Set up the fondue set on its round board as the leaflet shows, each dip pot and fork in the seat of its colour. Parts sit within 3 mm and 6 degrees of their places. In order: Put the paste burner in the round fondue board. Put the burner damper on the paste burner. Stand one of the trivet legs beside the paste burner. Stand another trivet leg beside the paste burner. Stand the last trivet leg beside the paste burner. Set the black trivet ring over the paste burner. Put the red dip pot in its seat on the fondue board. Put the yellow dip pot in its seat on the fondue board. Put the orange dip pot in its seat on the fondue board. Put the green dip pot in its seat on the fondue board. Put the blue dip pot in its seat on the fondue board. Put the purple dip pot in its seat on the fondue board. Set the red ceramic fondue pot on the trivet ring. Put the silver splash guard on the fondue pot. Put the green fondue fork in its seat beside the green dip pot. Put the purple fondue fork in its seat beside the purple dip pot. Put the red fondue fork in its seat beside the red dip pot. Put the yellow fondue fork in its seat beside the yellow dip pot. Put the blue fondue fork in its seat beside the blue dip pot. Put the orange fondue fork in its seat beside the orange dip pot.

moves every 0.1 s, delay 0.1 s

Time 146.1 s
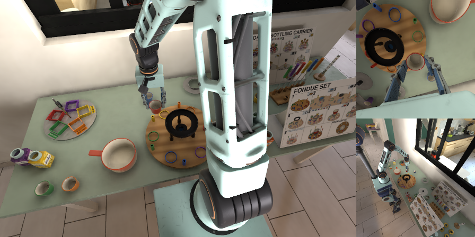C554 R479636368500600500400500492054e513507315

R555491496499517499500
R554492495499517499500
R555494495500517499500
R554497496500517499500
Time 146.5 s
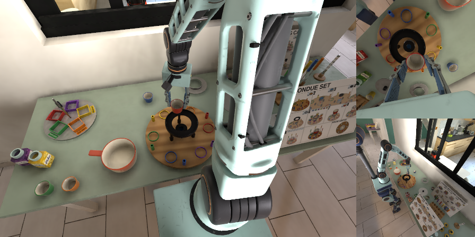C554 R503632367499600500402499518054e522502307

R553504496500517499500
R553512496499517500500
R549523497499517500500
R542533497500516499500
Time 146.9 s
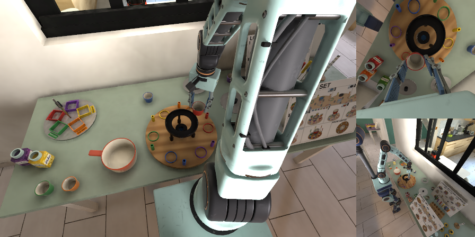C554 R526635365498600499409499542054e528501305

R531541497500515499500
R521545498500514499500
R513543499501510499500
R506535500501505499500
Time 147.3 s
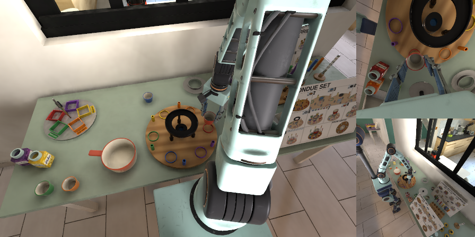C555 R538654364499600498421500561054e533508317

R502525500
R500516500500501500500
R499507500
hold
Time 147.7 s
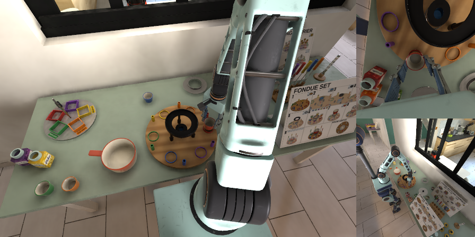C555 R539663364499600499423500564054e534514326

R500500500
R500500500
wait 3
R501505500
R502509500
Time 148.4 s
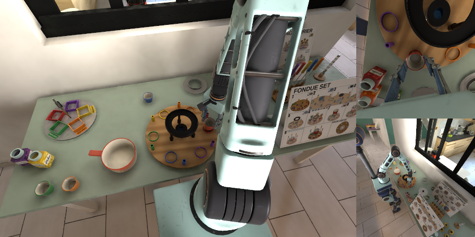C554 R539664364499600499423500563054e534514327

R501509500
R500506500501500500500
R500505500
R500504500
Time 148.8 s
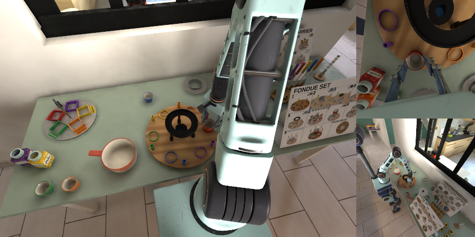C554 R540667364499600499423500563054e535517329

R500503500
R500502500
R500502500
hold
